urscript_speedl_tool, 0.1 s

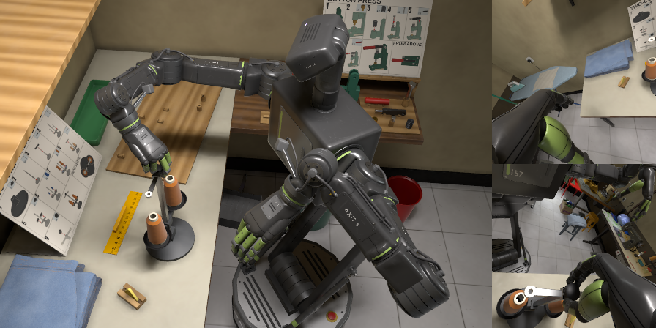R -217 954 816, -2 100 1, 81 2 -59, 23, tips 14 26 124, 24 63 125, 7 66 125, -9 40 61, -21 40 55. L 49 865 546, 0 100 1, 89 -1 45, 96, tips 15 12 123, 21 -106 124, 4 -106 125, -13 -107 122, -28 -104 102. Base. Camera 1311, 2 75 66, 100 -2 0

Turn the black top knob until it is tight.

speedl(in_tool([0.001, -0.010, -0.001, 0.01, -0.01, 1.99]), a=5) # right
rq_move(234) # right
set_thumb([0.002, 0.019, -0.004]) # right
set_index([-0.001, -0.013, -0.004]) # right
set_middle([-0.005, -0.010, -0.001]) # right
set_ring([-0.005, -0.001, -0.016]) # right
set_little([-0.002, 0.011, -0.013]) # right
speedl(in_tool([0.006, 0.001, -0.001, 0.00, 0.00, 0.00]), a=5) # left
rq_move(0) # left
set_thumb([0.000, 0.000, 0.000]) # left
set_index([0.000, 0.000, 0.000]) # left
set_middle([0.000, 0.000, 0.000]) # left
set_ring([0.000, 0.000, 0.000]) # left
set_little([0.000, 0.000, 0.000]) # left
set_base([0.000, 0.000, 0.00])
